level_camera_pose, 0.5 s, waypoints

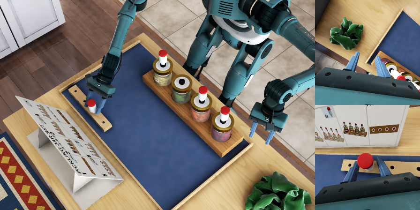R -305 1435 931, -41 71 -57, -81 0 59, 51. L 319 1236 674, -13 97 -23, -87 0 49, 46. Base. Camera 1497, -2 84 55, 100 2 0
R424859483459571443419500559051 L580809418487597477413500549046 B500500500

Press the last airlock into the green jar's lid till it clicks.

R424859483459571443419500559018
